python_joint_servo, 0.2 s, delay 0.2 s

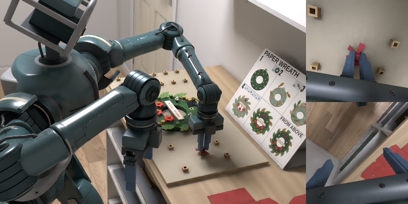R joints 127 56 -98 114 -61 103 -120, 363 -235 1150, 0 0 -100, 0 100 0, 110. L joints 100 56 -116 108 90 -72 -1, 431 267 891, 0 0 -100, 79 61 0, 12. Torso joints 395. Base. Camera 606 -987 1778, -24 83 -50, 95 30 3
right.servo_j([2.225, 0.985, -1.708, 1.993, -1.070, 1.793, -2.102])
right.gripper.move(0.110)
left.servo_j([1.747, 0.976, -2.027, 1.894, 1.565, -1.248, -0.022])
left.gripper.move(0.012)
torso.move(0.395)
base.move(0.000, 0.000, 0.000)

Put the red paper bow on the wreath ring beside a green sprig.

left.servo_j([1.791, 0.993, -1.997, 1.910, 1.603, -1.306, -0.031])
left.gripper.move(0.011)
